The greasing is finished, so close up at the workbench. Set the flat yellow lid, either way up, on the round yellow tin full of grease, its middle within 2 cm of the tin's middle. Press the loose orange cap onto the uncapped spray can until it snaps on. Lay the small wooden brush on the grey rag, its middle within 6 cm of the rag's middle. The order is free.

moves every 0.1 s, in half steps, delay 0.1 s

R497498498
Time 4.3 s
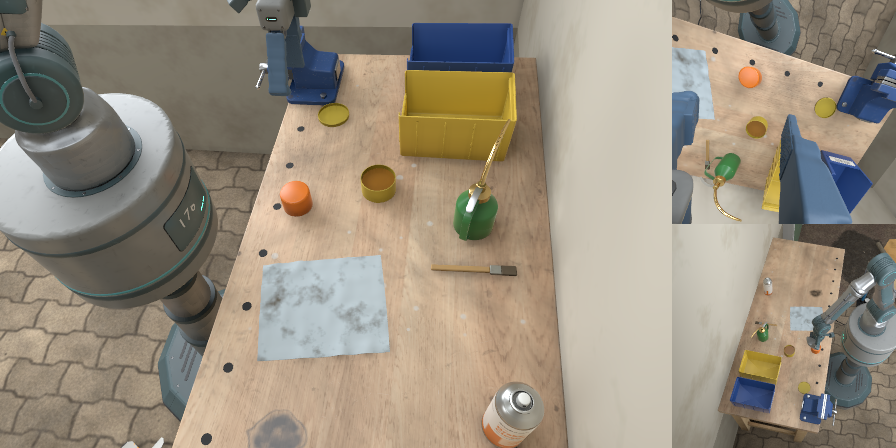C554 R464639437499600500518500598090e407503408

R497500501499496497500
R499504502499492497500
R498512506499484494500
R499518509497476491500
R498524513495470489500
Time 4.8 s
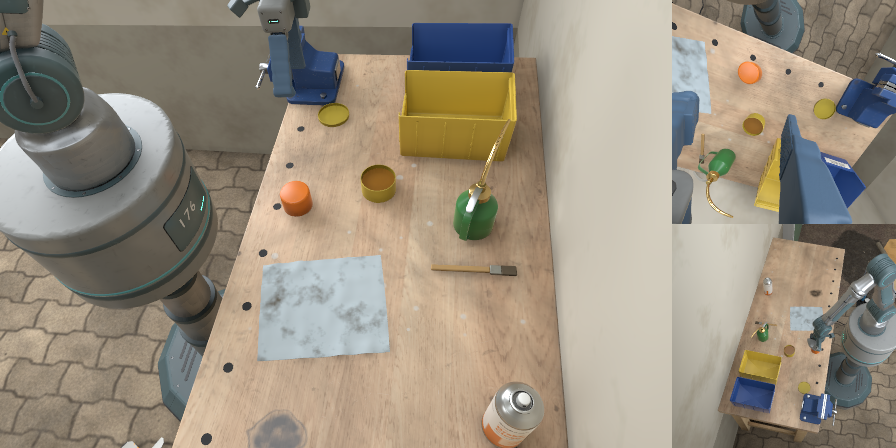C554 R464642438503600499509501600090e408504409

R498526513495466489500
R500528514496464488500
R500530514497466486500
R499532516498466489500
R500530517499464490500
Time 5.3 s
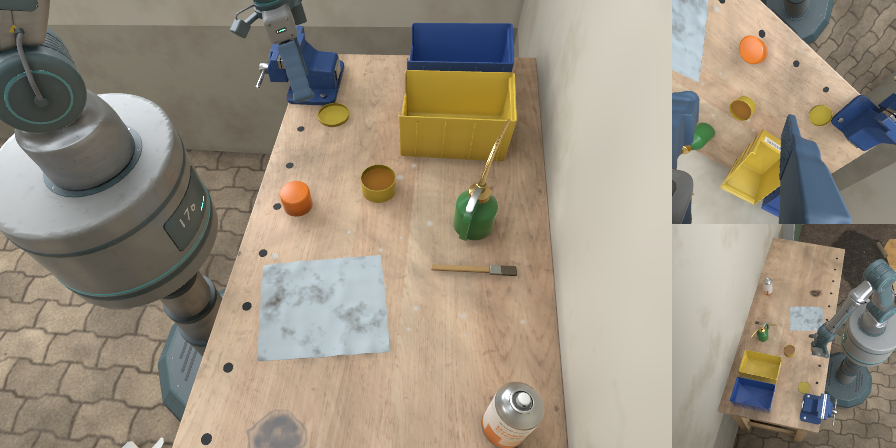C554 R464650442514599497478506597090e411506414

R499532519501464491500
R499534519503464492500
R498538521504464493500
R497538522506464494500
R496538524509464494500
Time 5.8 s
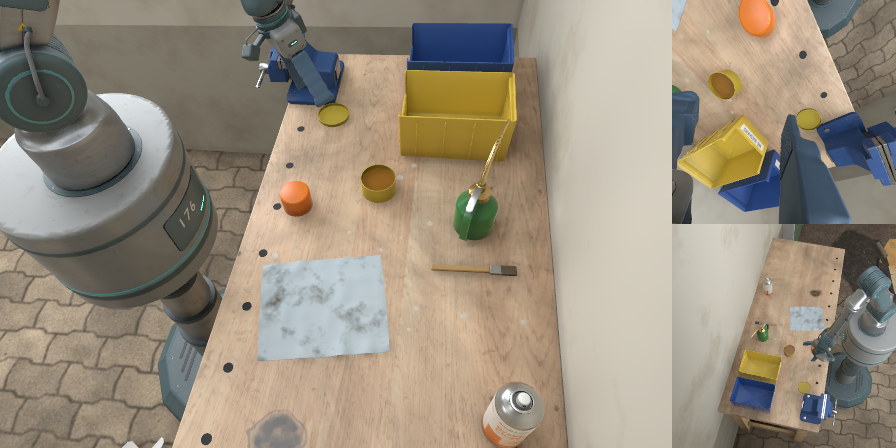C554 R465661448520598506445506583090e418511421

R498540525511464495500
R498542525511466495500
R498542525511466495500
R496542524512466493500
R495542525512466493500
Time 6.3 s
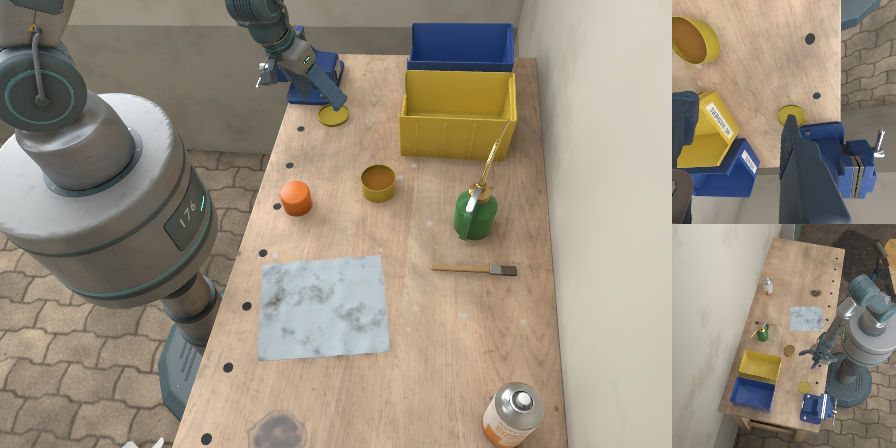C554 R465671455520596520423503564090e427517426

R497544527515466496500
R497544527518468498500
R495542525521470502500
R494540527522470503500
R495540525524470504500
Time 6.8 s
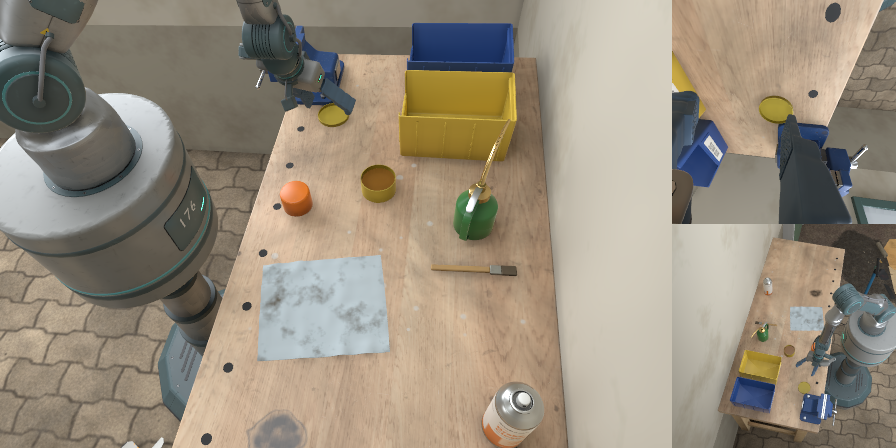C554 R464684463512590542407496535090e444532429

R493538524524472504500
R494534523524474504500
R494530520522476503500
R496524514519480501500
R494516508513486499500
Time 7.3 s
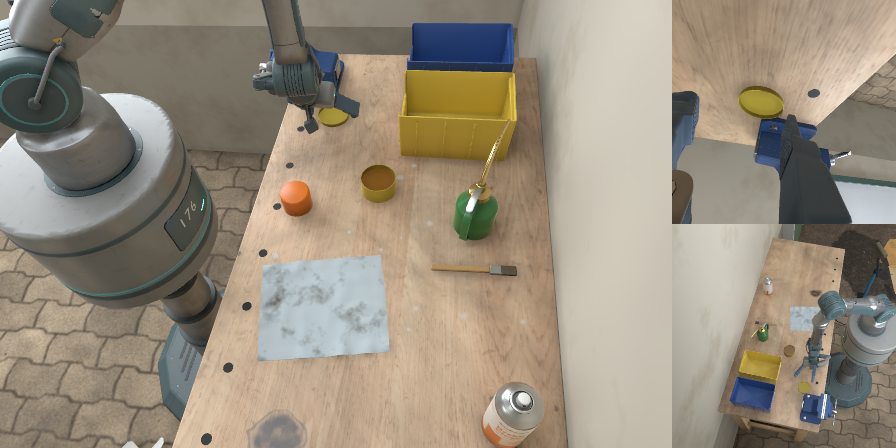C554 R463693469498581559402488513090e455545427

R495506504507492500500
R496502502
hold
hold
hold
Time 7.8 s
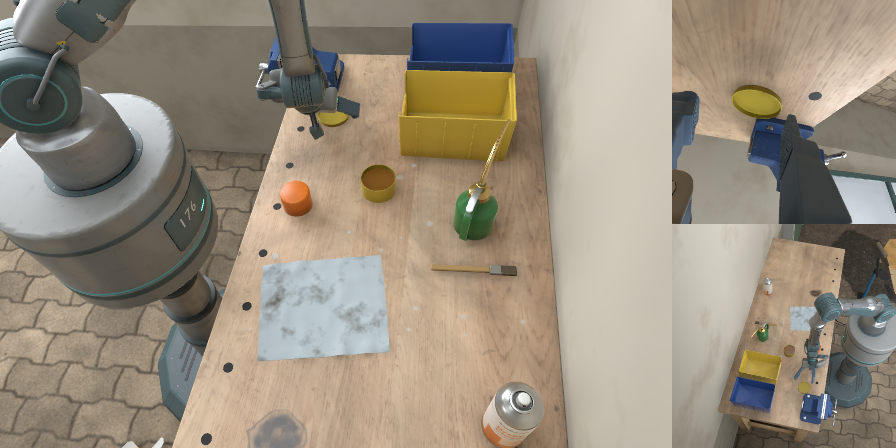C554 R463695470495578563401488507090e459550426

hold
hold
R497494498
R495494497
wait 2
R497498501
R498502511
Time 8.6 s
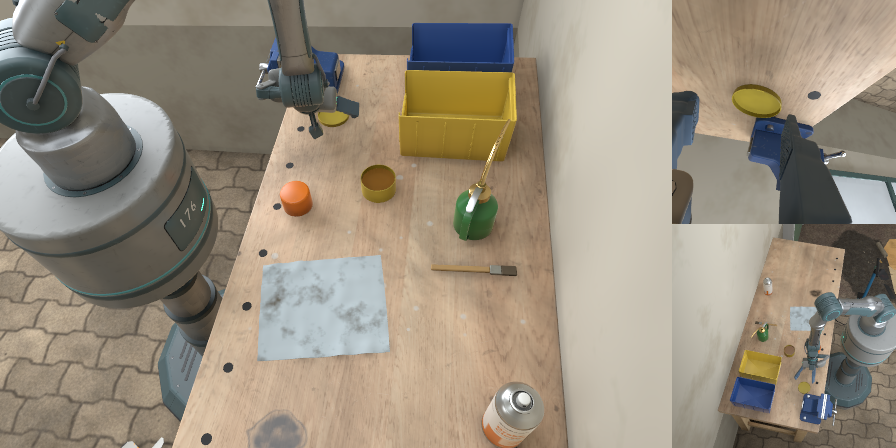C554 R463694470495578563401488507090e458549426

R498508525
R498518542
R496524548
R497528534
R498528513
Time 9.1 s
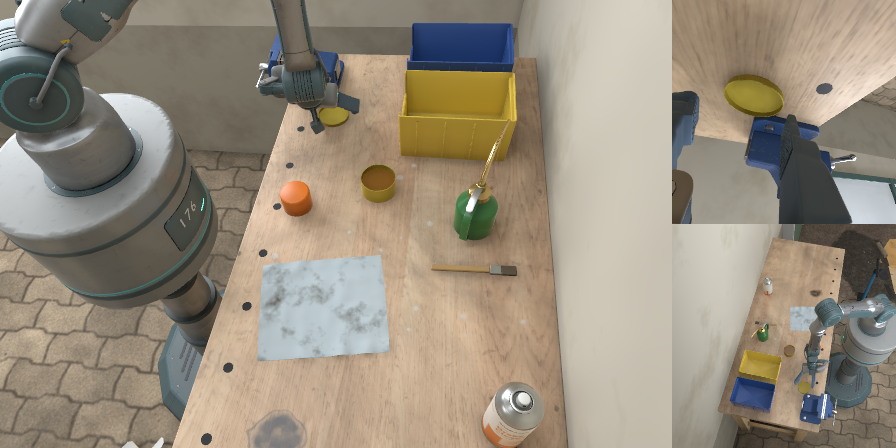C554 R463699478495578563401488507090e458553433

R500524500
R502516497
R501508498
hold
hold
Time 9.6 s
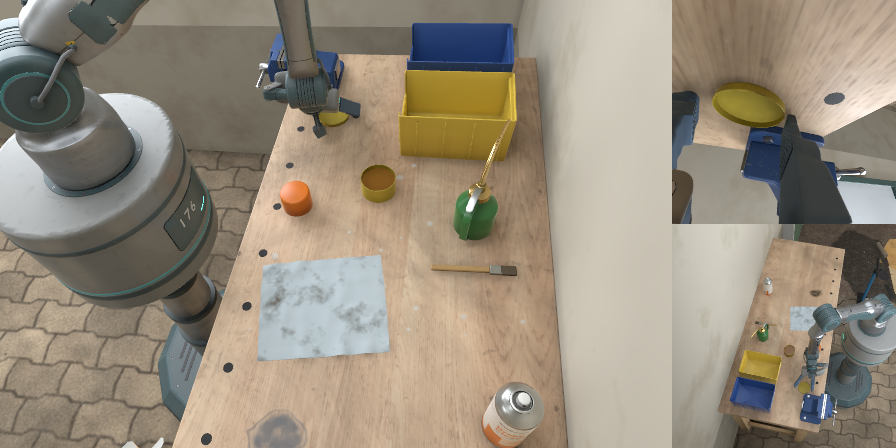C554 R463704480495578563401488507090e459559435

R500504500500500500476
hold
hold
hold
R498504499
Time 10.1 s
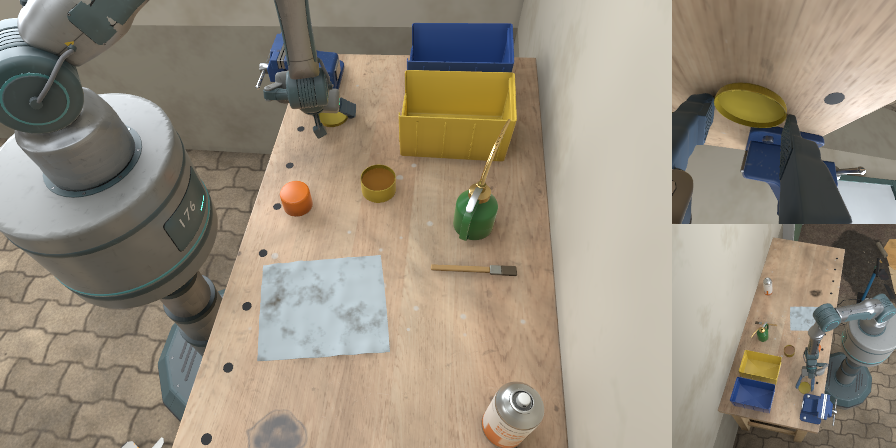C554 R463704480494577563401487507077e459559435

hold
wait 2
R498488499
R500470493
R507450471501506498500
R517444446500514500500
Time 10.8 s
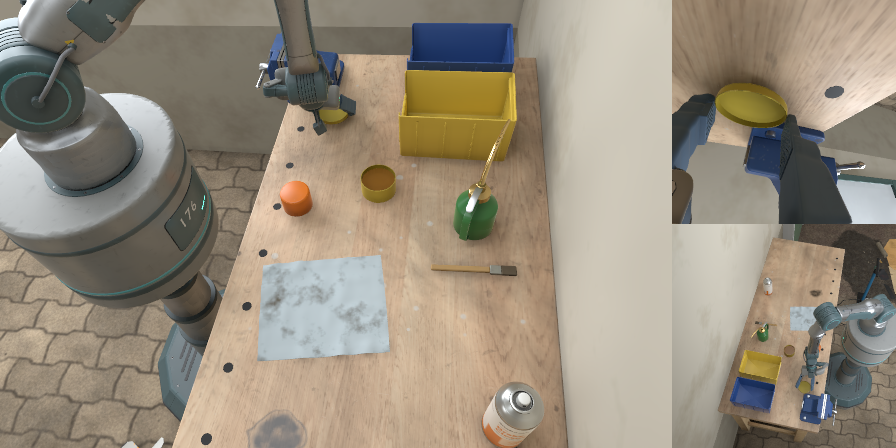C554 R464699478496578563401488509076e458554432

R529452421500522500500
R536464406500528500500
R538470400500532500500
R540472401500534500500
R538474400498534499500
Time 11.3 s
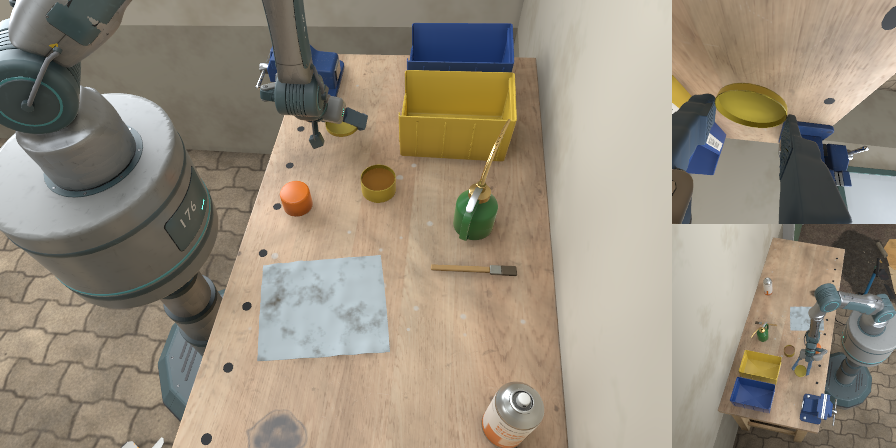C554 R473690457510577563406487531076e459545417

R539478399498534499500
R540482397500534500500
R542488398500534500500
R538496405500532500500
R533504416498530499500
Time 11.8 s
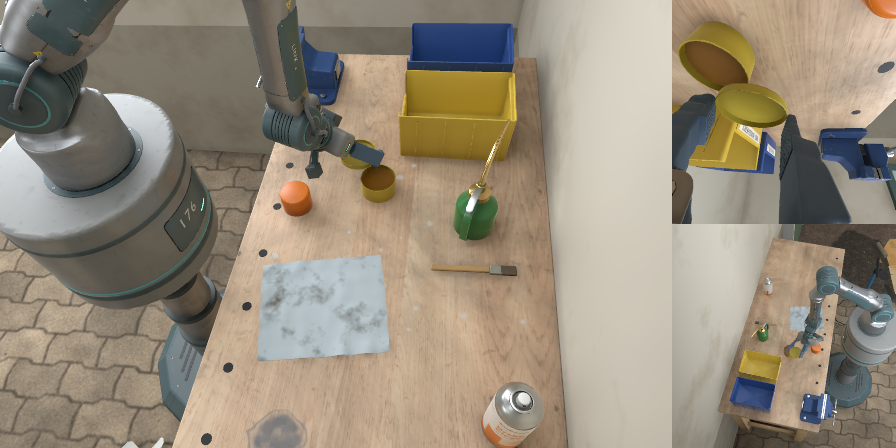C554 R485685428530577556421487560076e459540392

R524508436498522499500
R515508460498514499500
R506504480500508500500
hold
hold
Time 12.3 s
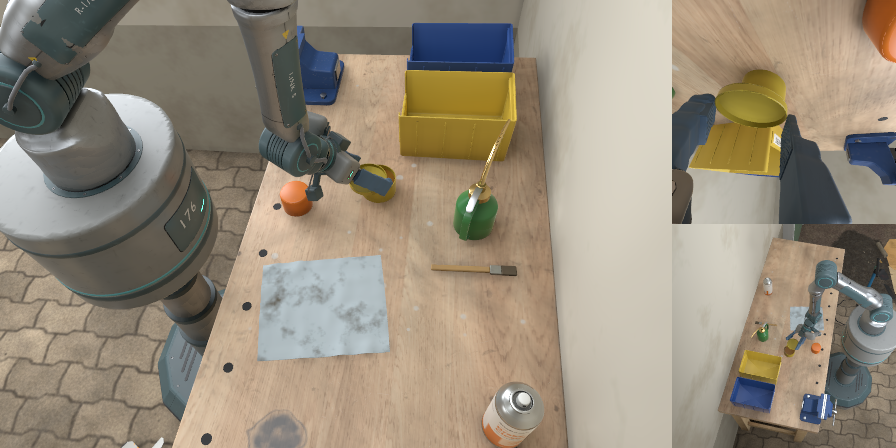C554 R488687418537577552429487570076e460542385

hold
hold
hold
R499498502
hold
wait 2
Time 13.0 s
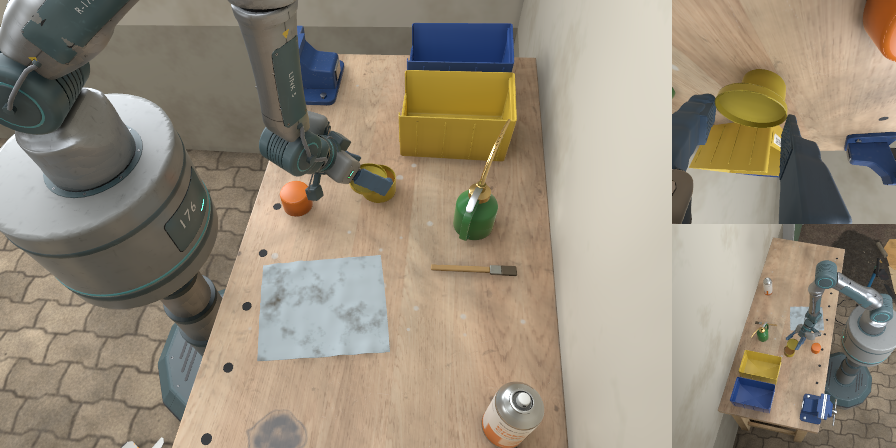C554 R489687418537577552429487569076e460542385

R505502513
R515508527
R523516534
R521522533
R513522521
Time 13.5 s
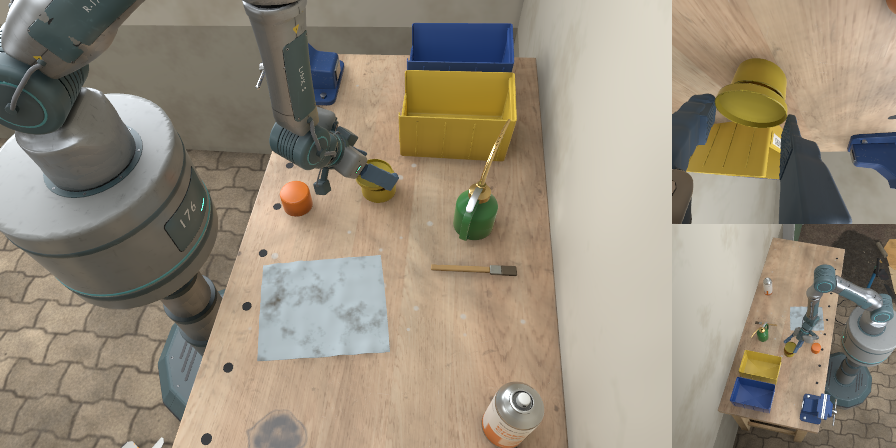C554 R493691424537577552429487569076e463546391

R503518507
hold
hold
R497498498
hold
hold
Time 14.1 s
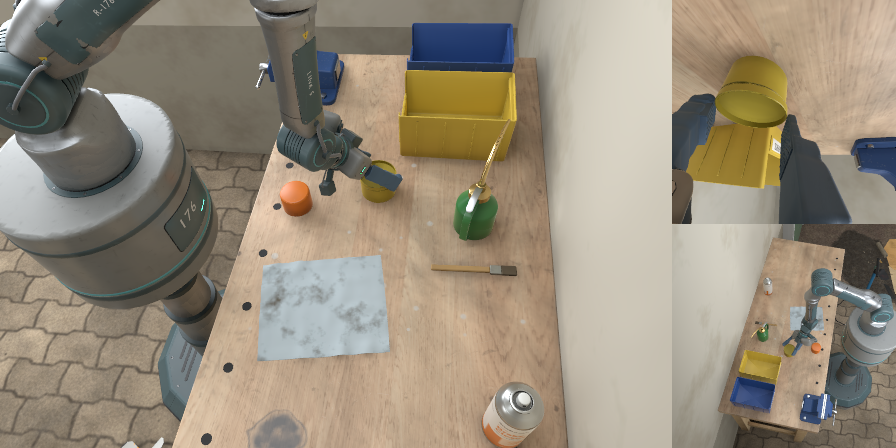C554 R494694425537577552429488569076e465549392

hold
R497498501500500500513
hold
hold
hold
hold
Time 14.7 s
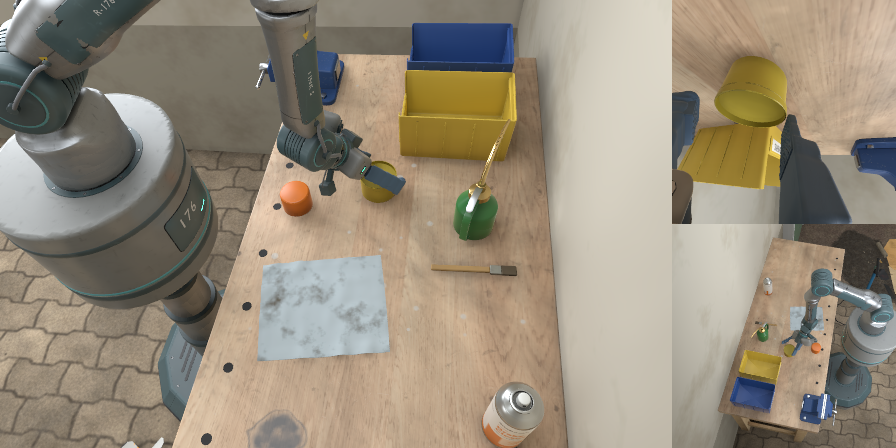C554 R494694425537577551429487569090e465549392

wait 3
R494480501
R496464499498500499460
R510452478497504498460
R527454449495508497460
R544468421495514497500
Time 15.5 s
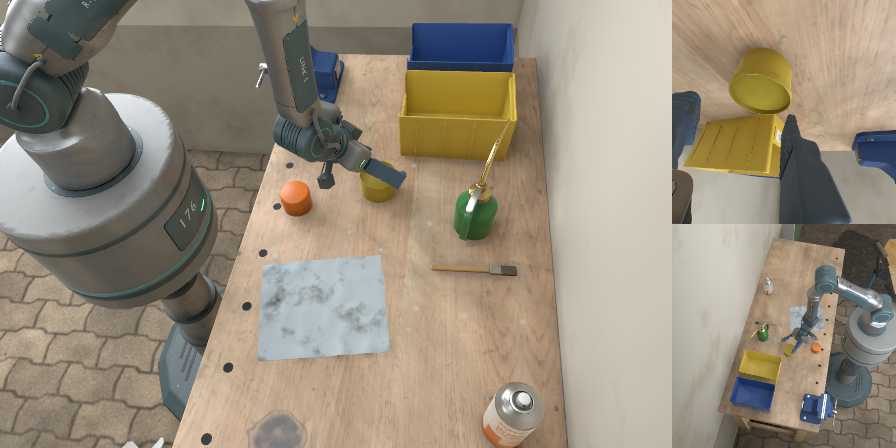C554 R495687423539578549430489571082e461543391

R554486409493518496460
R559502402492520494474
R558510404490518493500
R558516404487514494500
R556518403484514494500
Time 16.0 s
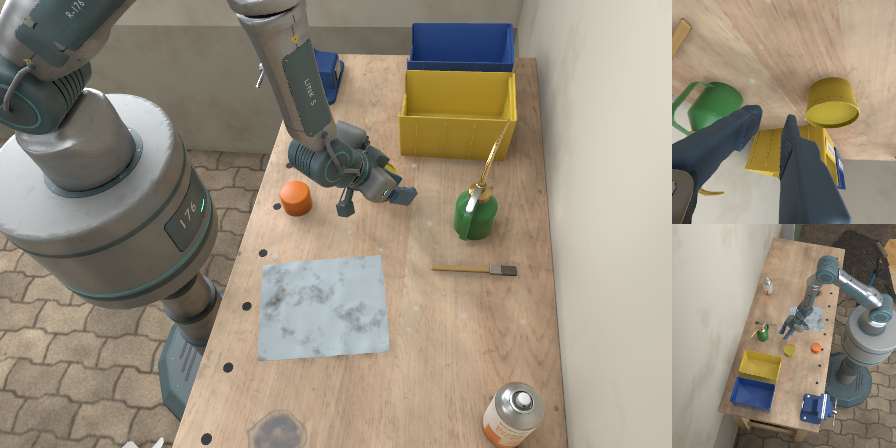C554 R510686398548579538442497581023e459541378

R556520403484514494500
R554520406486512496500
R552520412488510497500
R546518420489510498500
R535512441491508499500
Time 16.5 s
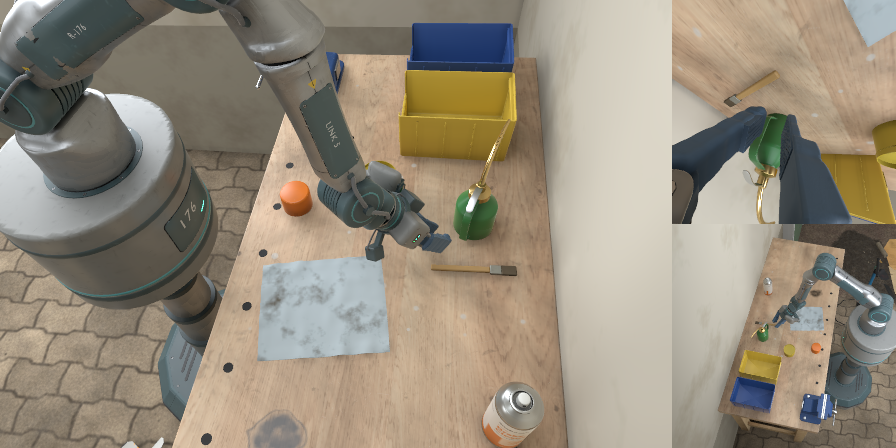C554 R524692373554581523450508586023e461548367

R521508461494506498500
R510502482
hold
hold
R499498502498500499500
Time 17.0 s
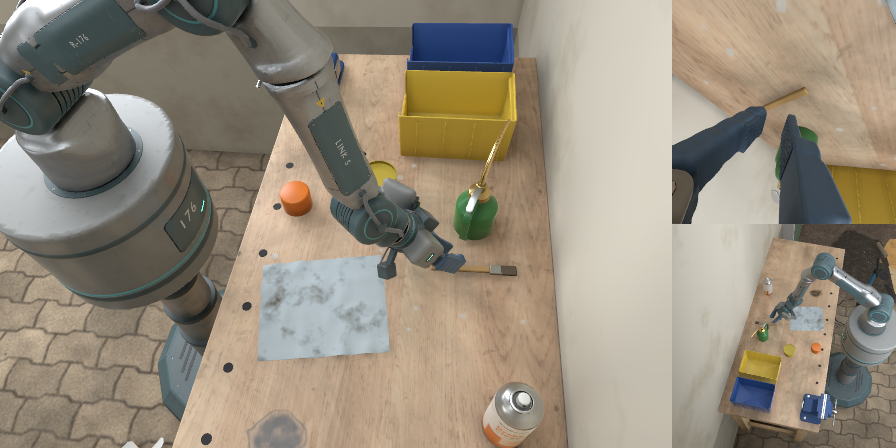C554 R528694366555581519453511588023e461551364

hold
hold
R501510510
R503524517
R505532518
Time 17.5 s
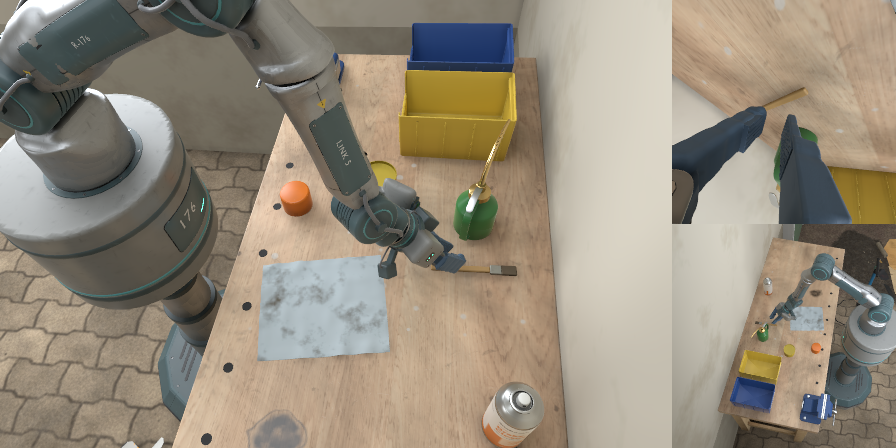C554 R529696367555581519453512587023e462552364

R504530515
R501526510
R499520504
R497512501
hold
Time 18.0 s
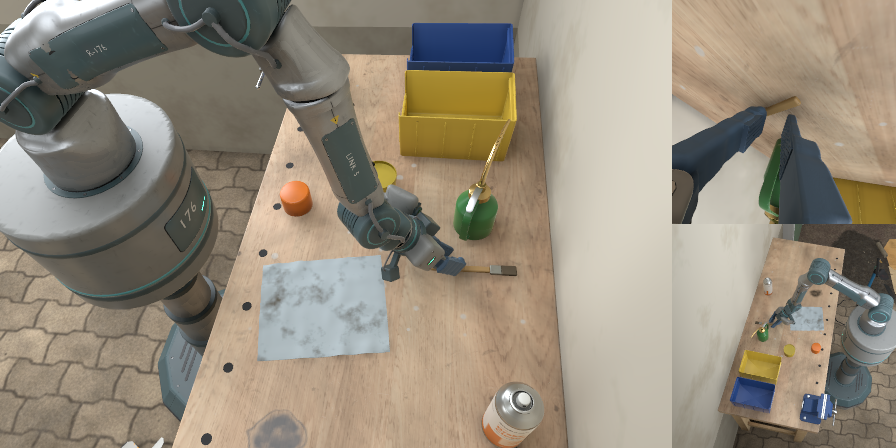C554 R530703369556581519453512587023e466560365

hold
hold
R497496486
R496496473
R497496464
R498498463
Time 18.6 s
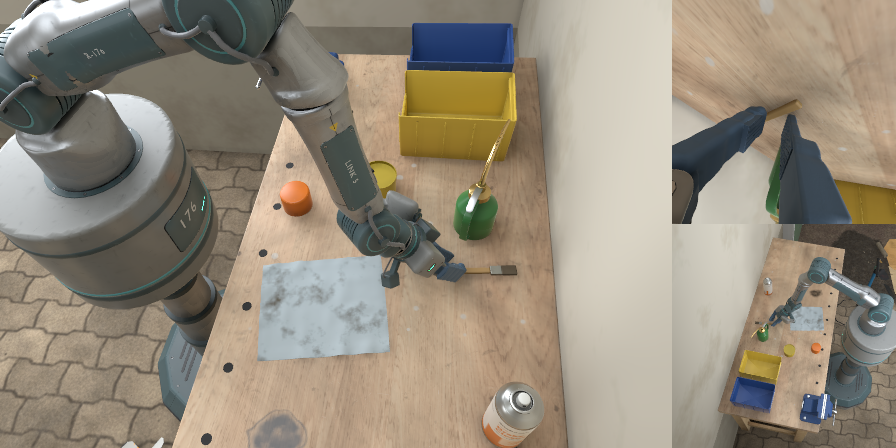C554 R530703365556581519453512587023e465560363

R501498460
R501496462
R502496465
R502498472
R500498483
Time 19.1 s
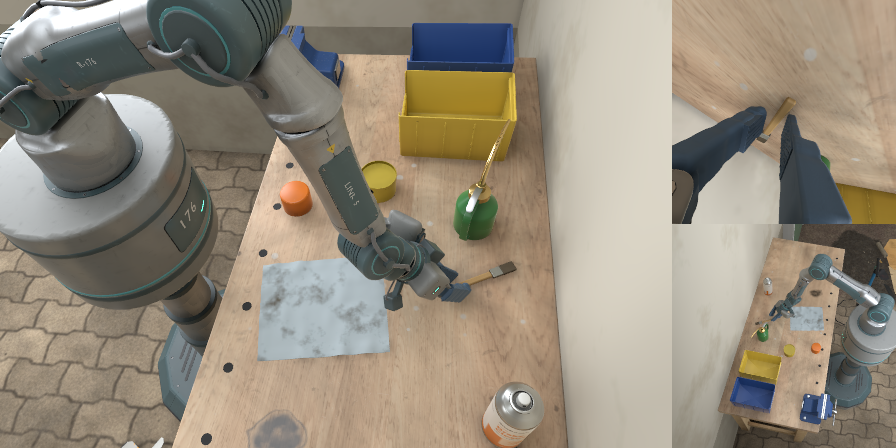C554 R530703355556581519453512587023e463561356

hold
hold
hold
hold
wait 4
R498482506
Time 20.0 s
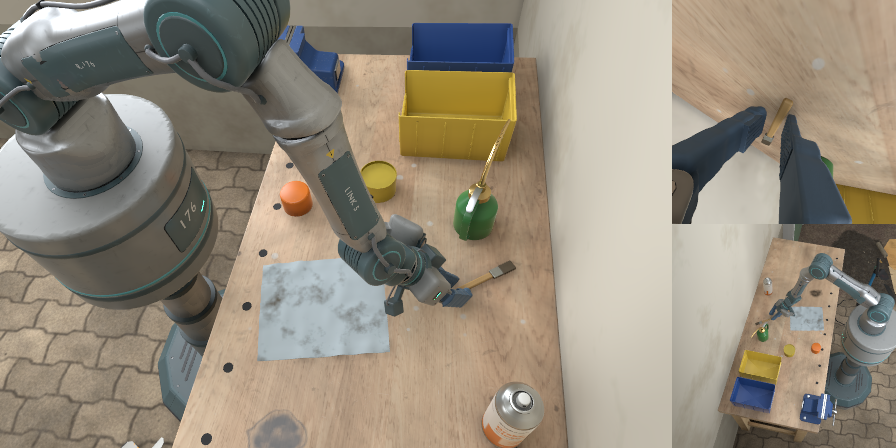C554 R530703354556581519453512587023e463561355

R499468512
R512466515510504499500
R527472518521506497500
R540478520528508497500
R543482522533508498500
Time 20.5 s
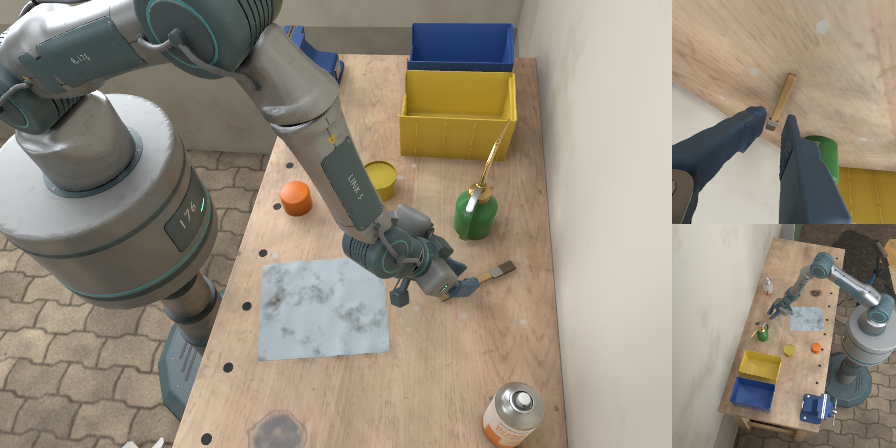C554 R536696357557577527457501590023e462559356

R543484522533508498500
R538486518527506499500
R527488513522504500500
R516492508514502500500
R507496504
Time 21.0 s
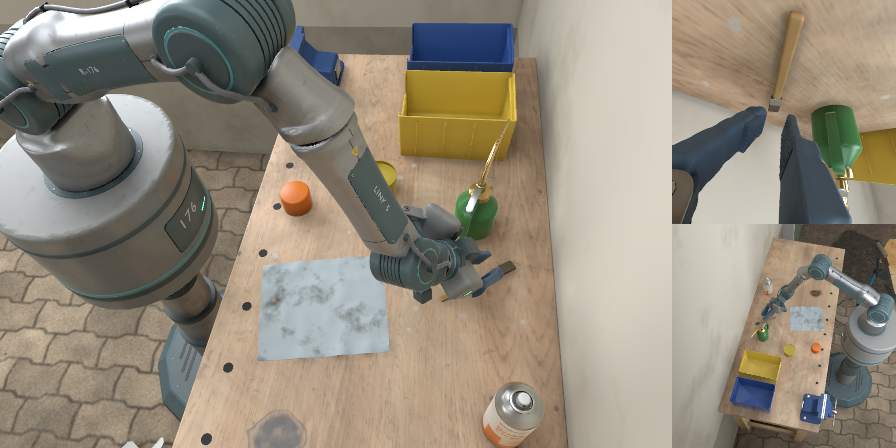C554 R545694361559570540461481590023e464564354

R502496504
R501496503501500498500
hold
hold
hold
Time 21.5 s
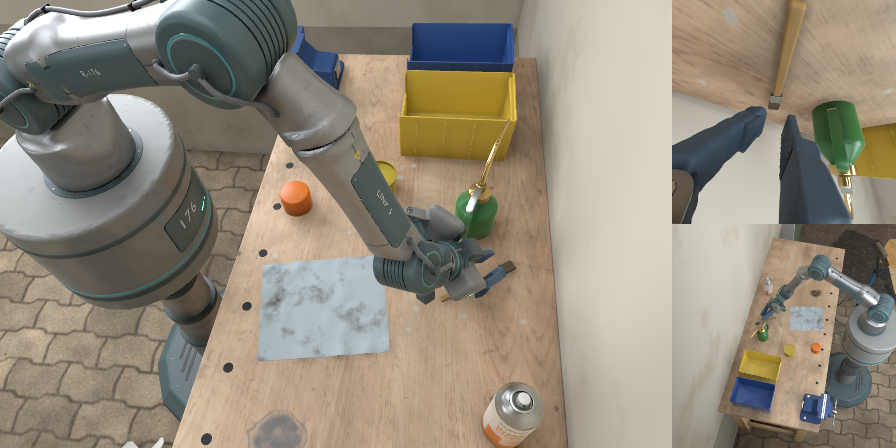C554 R546694361559569541461480590023e464565353

R507504507
R517512511
R528522516
R534530518500502500500
R523530516
R507526507
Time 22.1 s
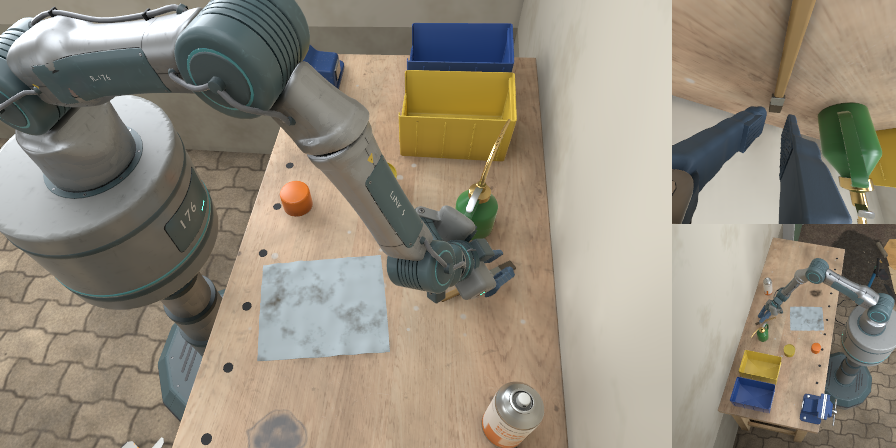C554 R551699364559569541461479590023e467572355

R497520501
R498516499
hold
R498502503
hold
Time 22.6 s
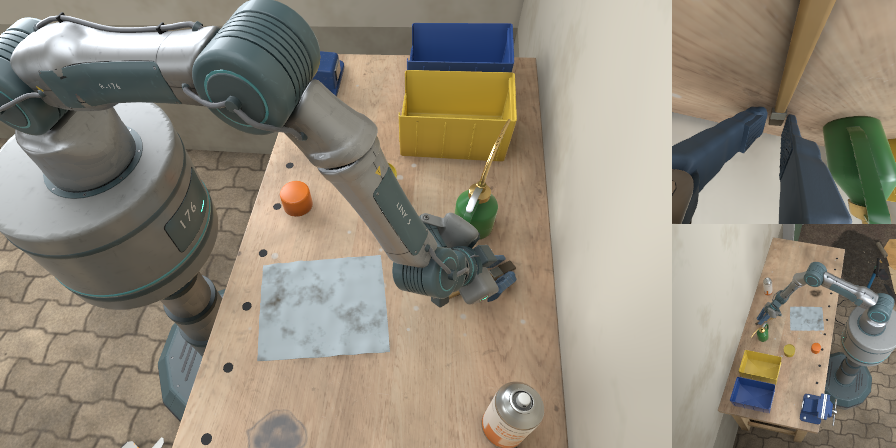C554 R553704364560569541462480590023e468577356

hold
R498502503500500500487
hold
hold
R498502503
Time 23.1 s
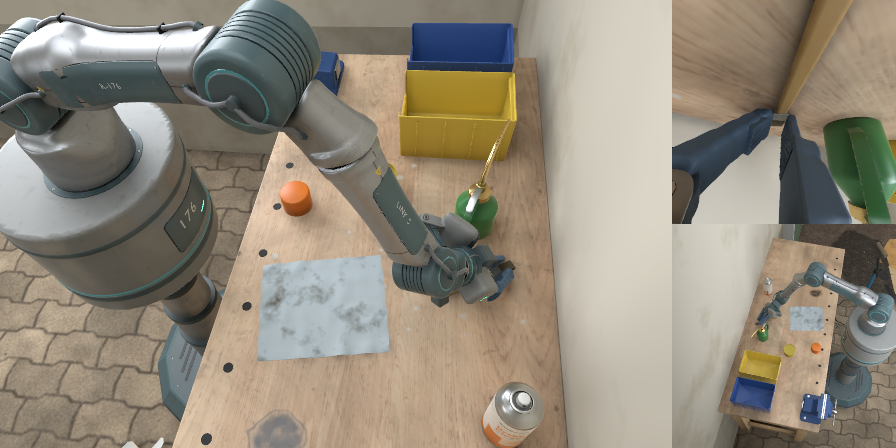C554 R553704364560569541462480590015e469577356

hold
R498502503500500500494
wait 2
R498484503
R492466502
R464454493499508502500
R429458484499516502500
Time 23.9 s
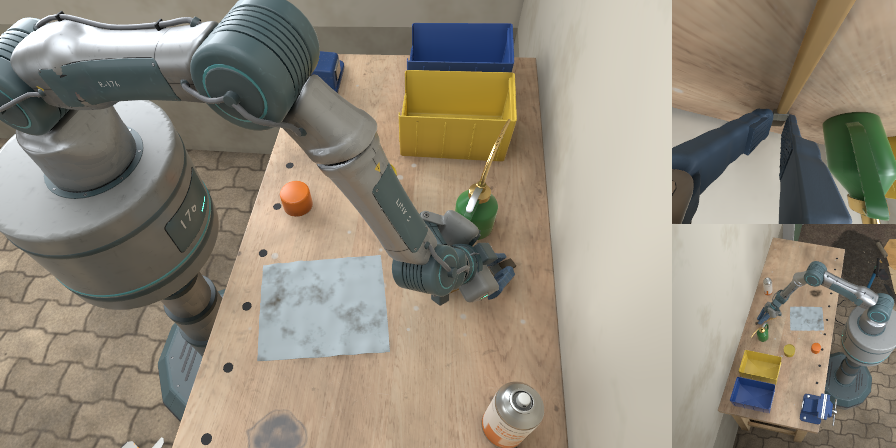C554 R553701364560569541462480590016e468574356

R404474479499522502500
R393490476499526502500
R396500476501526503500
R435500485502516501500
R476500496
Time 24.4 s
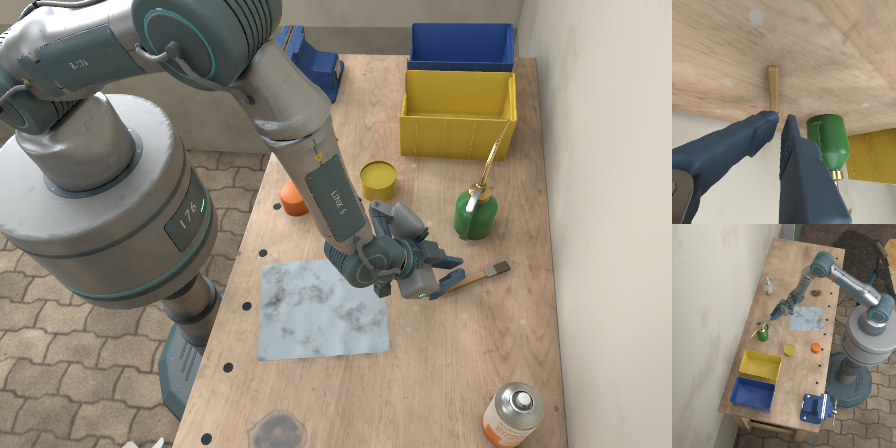C554 R529696359566570527481480596009e461559353

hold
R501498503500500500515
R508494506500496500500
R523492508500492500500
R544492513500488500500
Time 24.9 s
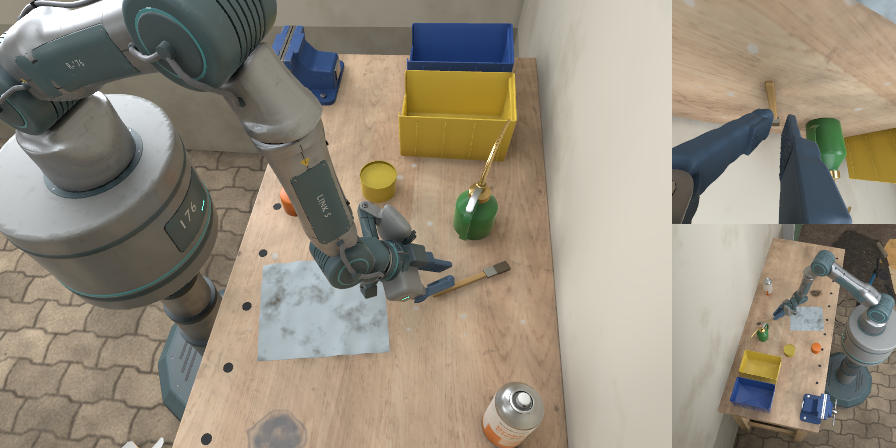C554 R527696358566570526483480596024e460558352

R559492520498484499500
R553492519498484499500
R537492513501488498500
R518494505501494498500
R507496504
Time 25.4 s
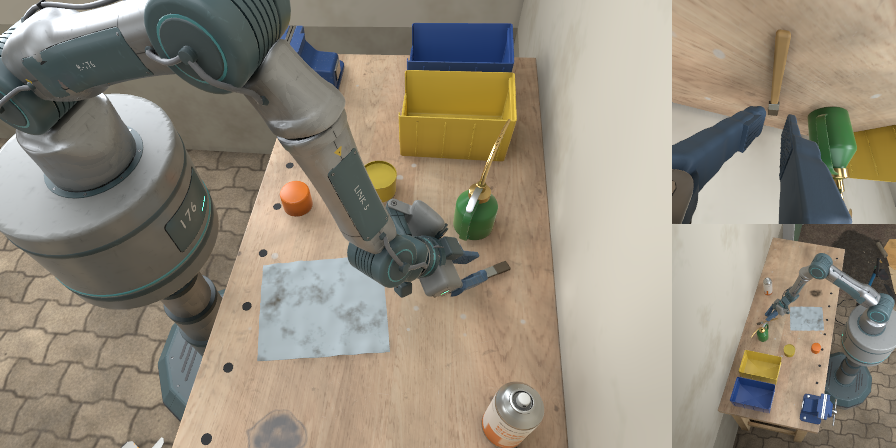C554 R540694362563570535470480593024e463562354

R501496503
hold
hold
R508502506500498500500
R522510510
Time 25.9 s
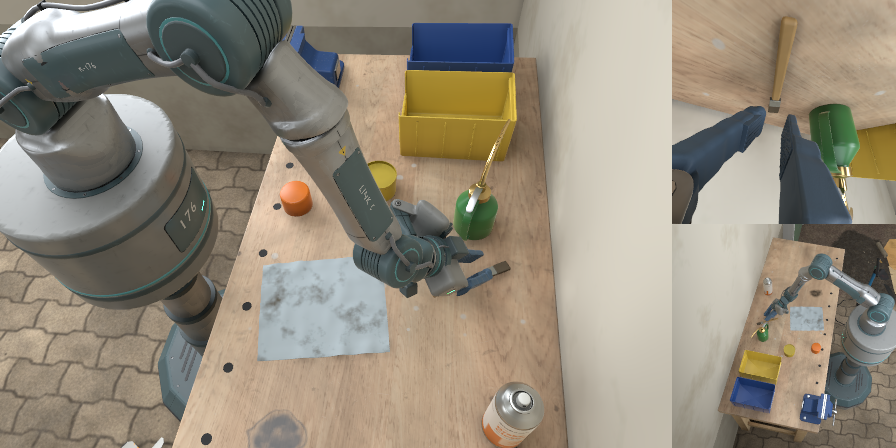C554 R541694362563569535470480593024e463562355

R538520516
R543526519
R530528513
R513528506
R502524501
